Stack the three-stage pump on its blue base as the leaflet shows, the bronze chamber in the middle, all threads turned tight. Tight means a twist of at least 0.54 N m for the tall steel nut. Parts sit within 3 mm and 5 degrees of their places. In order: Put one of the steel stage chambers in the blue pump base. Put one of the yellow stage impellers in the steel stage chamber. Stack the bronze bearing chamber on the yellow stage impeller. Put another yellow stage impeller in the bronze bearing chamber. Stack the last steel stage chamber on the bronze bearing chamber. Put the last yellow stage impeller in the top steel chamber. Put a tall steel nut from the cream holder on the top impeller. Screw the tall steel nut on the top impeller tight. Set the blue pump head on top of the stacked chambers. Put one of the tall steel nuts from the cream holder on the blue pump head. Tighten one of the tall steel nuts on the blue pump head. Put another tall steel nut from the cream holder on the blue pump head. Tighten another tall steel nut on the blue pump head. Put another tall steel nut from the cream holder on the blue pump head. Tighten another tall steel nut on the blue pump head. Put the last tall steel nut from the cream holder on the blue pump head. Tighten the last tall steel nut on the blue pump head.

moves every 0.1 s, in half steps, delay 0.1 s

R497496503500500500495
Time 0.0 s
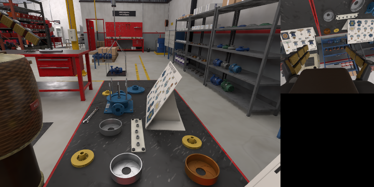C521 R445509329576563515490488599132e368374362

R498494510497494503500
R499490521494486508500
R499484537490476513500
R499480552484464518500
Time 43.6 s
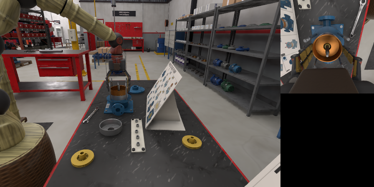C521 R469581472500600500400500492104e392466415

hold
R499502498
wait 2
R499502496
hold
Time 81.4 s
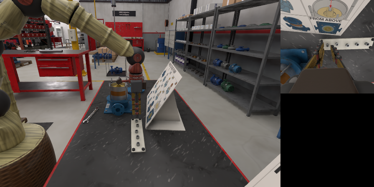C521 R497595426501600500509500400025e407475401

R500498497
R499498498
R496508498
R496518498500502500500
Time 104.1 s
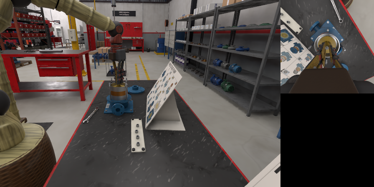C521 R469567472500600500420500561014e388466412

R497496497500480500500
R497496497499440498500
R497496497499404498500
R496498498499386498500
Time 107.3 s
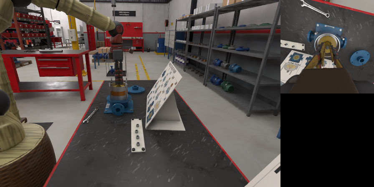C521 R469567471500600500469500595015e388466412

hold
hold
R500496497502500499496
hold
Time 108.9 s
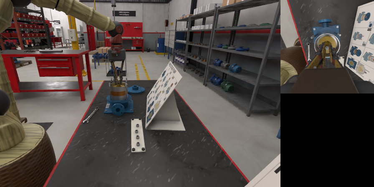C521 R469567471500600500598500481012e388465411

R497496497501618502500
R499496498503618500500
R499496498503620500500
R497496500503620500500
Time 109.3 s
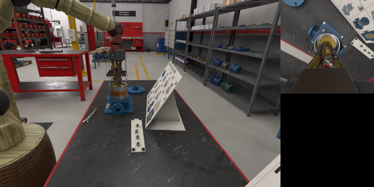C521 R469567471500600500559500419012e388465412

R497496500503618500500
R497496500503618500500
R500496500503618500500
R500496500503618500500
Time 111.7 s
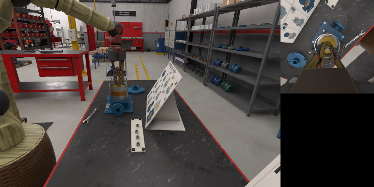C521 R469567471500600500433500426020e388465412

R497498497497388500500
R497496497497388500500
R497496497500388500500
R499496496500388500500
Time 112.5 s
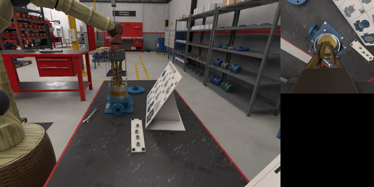C521 R469567471500600500578500437020e388465411

R499496498500458500500
R497496497500482500500
hold
hold
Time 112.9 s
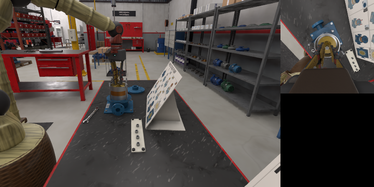C521 R469567471500600501593500462020e388465411

hold
R499496498500498500500
R499498498500496500480
hold
R497496497
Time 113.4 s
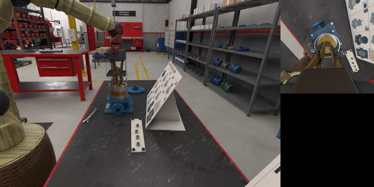C521 R469567471500600500593500464020e388465411

hold
R497496497
hold
hold
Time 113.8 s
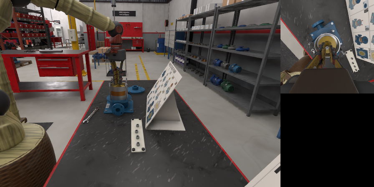C521 R469567471500600500593500464013e388465411

hold
hold
hold
R499496498500508500500
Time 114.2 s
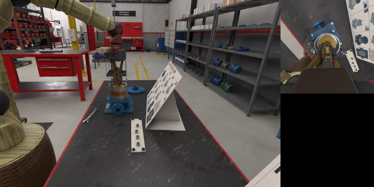C521 R469567471500600500593500464012e388465411

R499498498500548500500
R499498498500592500500
R499498498502614499500
R499498498502618499500
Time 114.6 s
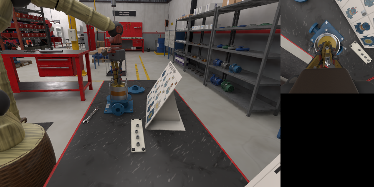C521 R469567471500600500569500427012e388465412

R499498498503618500500
R499496498503618500500
R499496498503618500500
R499496498503618500500
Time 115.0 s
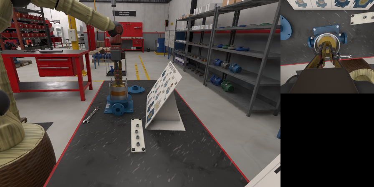C521 R469567471500600500489500401012e388465412

R499496498503618500500
R500496497503612500500
R504496489502586499500
R506496479502558499500
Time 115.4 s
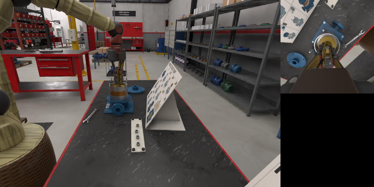C521 R469567471500600500420500440012e388466412

R508496472500544500500
R509498467499540498500
R506498466496540498500
R502498467493540498500
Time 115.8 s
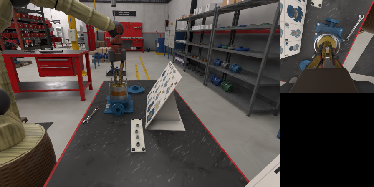C521 R469567471499600503405500469011e388465410

R500496469493542498500
R499496467493538498500
R499496467492524499500
hold
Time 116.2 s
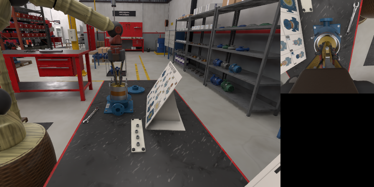C521 R469567471500600504400500496010e386464409

hold
R499496467492512499500
R497496468492522499500
R496496467491528502500
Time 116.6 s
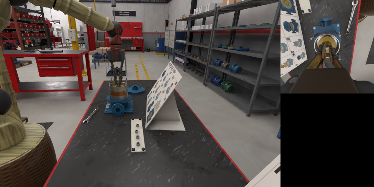C521 R469567471500600504400500501010e386464409

R496496467491526502500
R496496467490518500500
R496496467490510500500
hold
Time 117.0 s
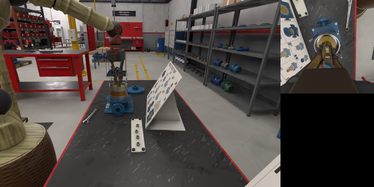C521 R469567471501600504401500513011e386464409

hold
R499496483
R499496496491506502511
R502496499493504501500
hold
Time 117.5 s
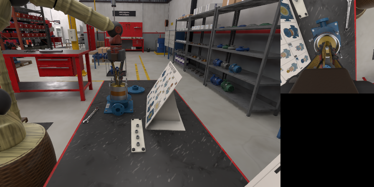C521 R469567471500600503401500514011e387465410

hold
hold
hold
hold
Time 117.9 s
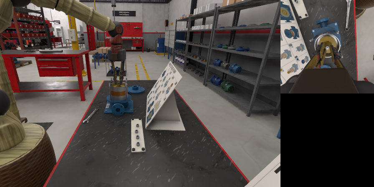C521 R469567471500600501401500515021e388465411

R497496497
hold
hold
R497478497
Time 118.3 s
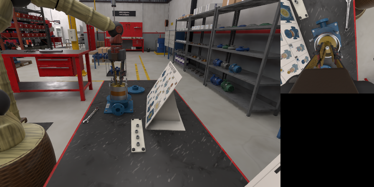C521 R469567471500600501401500516021e388465411

R497458500499498498540
R501440514502488496540
R507438531503474495540
R513454551505452491540
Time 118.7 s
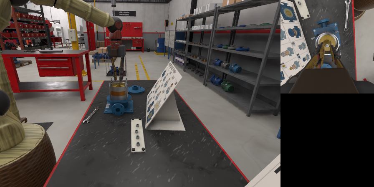C521 R469560473501600501401501512022e386464411

R517478568507434486540
R521490579506424482540
R522492580506422479536
R520494582505424478500
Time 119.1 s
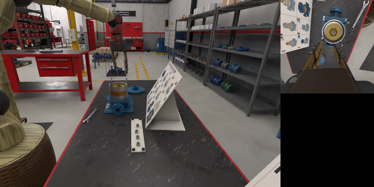C521 R473554486508599507405510469047e388465415

R519498577504424476500
R519506577501424473500
R521512576500426472500
R521516576499428470500
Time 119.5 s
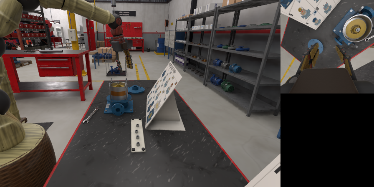C521 R477555503518597516439524425069e390468421

R521522573496428470500
R518530573493428467500
R520536572492428465500
R517542571491430464500
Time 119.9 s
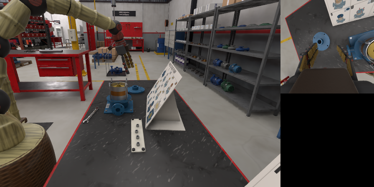C521 R482560520527593525491528405075e392472427

R519544570490432462500
R518550566487432459500
R515554560487436459500
R512560547489450468500
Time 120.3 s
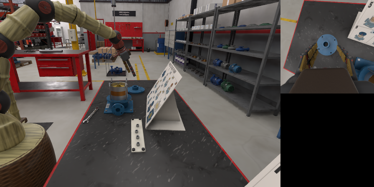C521 R486570535536587533545515412075e395478435

R508562535492466478500
R504554517497482487500
R501538507
R499518498
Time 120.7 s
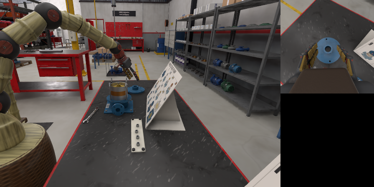C521 R488584543541583538568500427075e398484441

hold
hold
hold
R500512497
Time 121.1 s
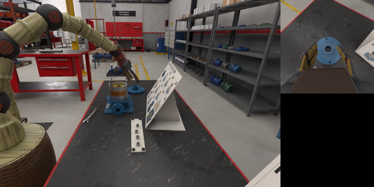C521 R488586544541582539569500427075e399485442

R503526497
R506534498
R504530499
R500528497
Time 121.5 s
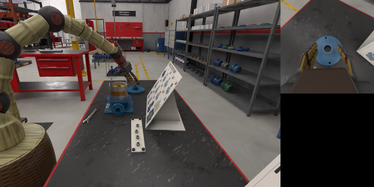C521 R489592544541582539569500427075e401488444

R497526497500500500460
R497524497500500500460
R499520498500500500460
R499510498
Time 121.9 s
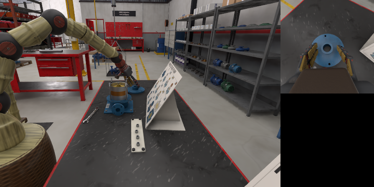C521 R489598543541583539569500427075e402490445

R499498498500500500460
R497494497502500499460
R497494497502500499460
R497496497500500500460
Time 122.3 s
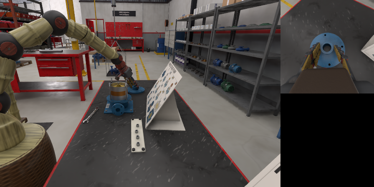C521 R489600544541582539569500427050e402490445

R497496497500500500490
R497496497500500500490
R497496497500500500490
hold
